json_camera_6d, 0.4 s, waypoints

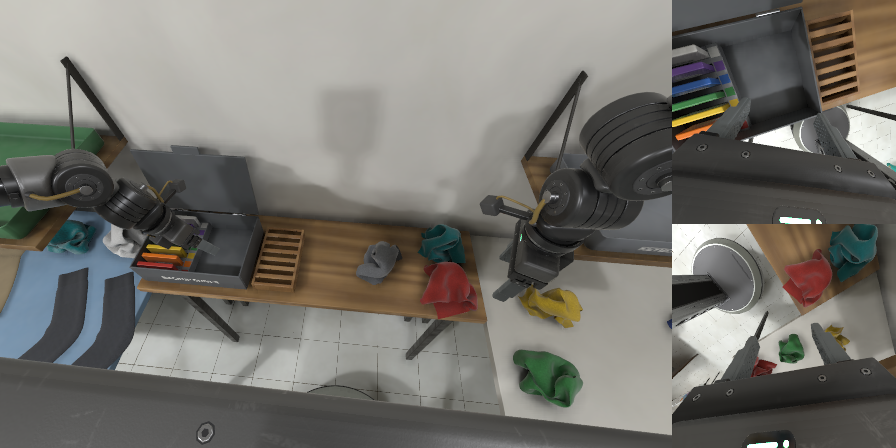R 302 91 521, 0 58 81, 44 -73 52, 73. L -336 44 723, 25 39 89, 82 39 -41, 89. Base. Head 6 54. Camera 779, 0 -58 -81
{"right": {"position": [0.302, 0.091, 0.521], "rotation": [-0.899, -0.357, 0.253, 0.437, -0.732, 0.522], "gripper": 0.073}, "left": {"position": [-0.336, 0.044, 0.723], "rotation": [0.508, -0.831, 0.226, 0.825, 0.394, -0.405], "gripper": 0.089}, "base": [0.000, 0.000, 0.000], "head": [0.100, 0.951]}

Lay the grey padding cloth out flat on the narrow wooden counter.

{"right": {"position": [0.302, 0.090, 0.521], "rotation": [-0.899, -0.358, 0.251, 0.437, -0.733, 0.521], "gripper": 0.061}, "left": {"position": [-0.249, 0.053, 0.705], "rotation": [0.701, -0.713, 0.019, 0.592, 0.566, -0.574], "gripper": 0.082}, "base": [0.000, 0.000, 0.000], "head": [0.100, 0.951]}
